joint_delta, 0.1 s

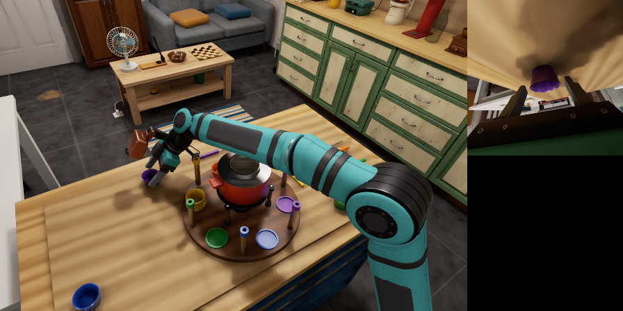R joints -14 22 83 40 59 -77, 884 333 48, 17 62 -77, -96 27 0, 75. Camera 223 486 726, 59 -43 -68, -57 -82 3

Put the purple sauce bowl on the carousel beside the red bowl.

R500500499499501501460
